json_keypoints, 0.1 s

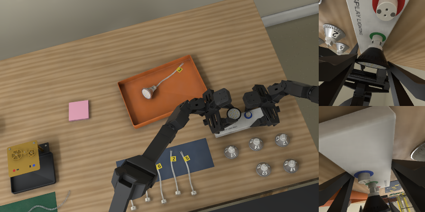R 457 -115 21, -2 58 -81, -100 -3 1, 55. L 467 -59 71, -4 -78 -62, 100 -5 -1, 48. Camera -103 160 1427, 44 1 -90, -23 -97 -13
{"right": {"points": [459.7, -185.1, 118.1, 494.5, -114.0, 20.4, 419.1, -116.5, 20.8]}, "left": {"points": [472.3, 34.7, 144.9, 501.4, -61.2, 70.5, 433.0, -57.8, 70.9]}}

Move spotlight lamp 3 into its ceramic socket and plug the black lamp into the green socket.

{"right": {"points": [459.2, -185.6, 117.2, 499.2, -114.4, 19.3, 413.3, -117.3, 19.8]}, "left": {"points": [472.6, 34.9, 143.7, 510.0, -61.0, 68.7, 424.6, -56.5, 69.0]}}
